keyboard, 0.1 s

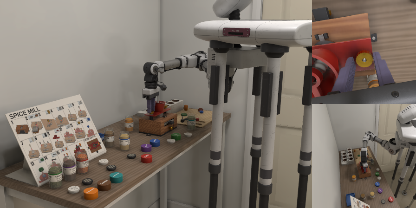R -28 484 1908, -1 100 -1, -43 -1 -90, 32. Base. Camera 620, 0 23 97, 100 0 0

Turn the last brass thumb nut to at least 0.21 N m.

> q11
